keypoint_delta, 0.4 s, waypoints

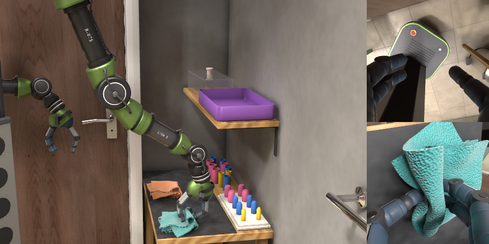R 16 712 1492, -38 93 -3, -92 -38 -8, 11, tips 0 -13 142, 12 15 145, -12 15 145. L -446 526 1688, 0 100 0, 98 0 -18, 56, tips 0 37 145, 12 -36 147, -12 -36 146. Base. Camera 1480, 0 24 97, 100 0 0

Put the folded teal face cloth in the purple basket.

R497499500491495500511503501t500508498i500492498m500492498 L500500500i500499500m500500500
